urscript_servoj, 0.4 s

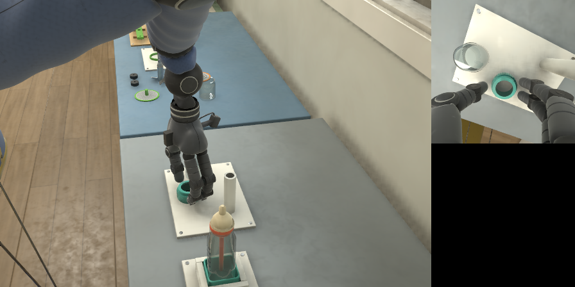R joints 120 21 -123 126 -57 11 -102, 583 -45 42, 0 -1 -100, 37 -93 1, 61, tips 0 -43 177, 15 41 178, -15 42 178. Torso joints 583. Camera 494 -882 699, 15 82 -55, 98 -18 0
servoj([2.1010, 0.3688, -2.1495, 2.2034, -1.0027, 0.1900, -1.7791])
rq_move(152)
set_thumb([0.000, -0.043, 0.177])
set_index([0.015, 0.041, 0.178])
set_middle([-0.015, 0.042, 0.178])
set_torso([0.583])

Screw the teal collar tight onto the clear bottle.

servoj([2.0861, 0.3657, -2.1548, 2.2013, -0.9991, 0.1711, -1.7799])
rq_move(180)
set_thumb([0.000, -0.034, 0.177])
set_index([0.015, 0.032, 0.178])
set_middle([-0.015, 0.034, 0.178])
